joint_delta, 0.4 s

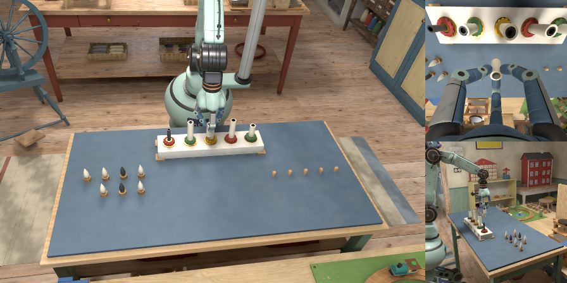R joints 6 -4 112 2 61 -67, 367 -35 189, 1 1 -100, 50 86 2, 16, tips 0 -16 146, 14 8 146, -14 8 146. Torso joints 162. Base. Camera 1191 -202 913, -71 16 -69, 16 99 6

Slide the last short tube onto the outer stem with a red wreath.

R679484523533505308485t500510496i487493493m511491494
